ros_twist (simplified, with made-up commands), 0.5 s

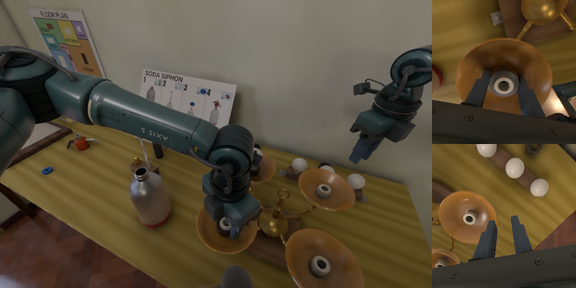R 483 -307 215, 1 1 -100, 47 -88 0, 24. L 329 3 132, 0 0 -100, -75 -66 0, 43. Base. Camera 114 7 528, 77 7 -63, 9 -100 0

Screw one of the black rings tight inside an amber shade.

right_twist: {linear: {x: 0.000, y: 0.000, z: 0.000}, angular: {x: 0.00, y: 0.00, z: 0.00}}
right_gripper: {position: 0.024}
left_twist: {linear: {x: 0.000, y: -0.001, z: 0.000}, angular: {x: 0.00, y: 0.00, z: -0.02}}
left_gripper: {position: 0.054}
cmd_vel: {linear: {x: 0.000, y: 0.000}, angular: {z: 0.000}}
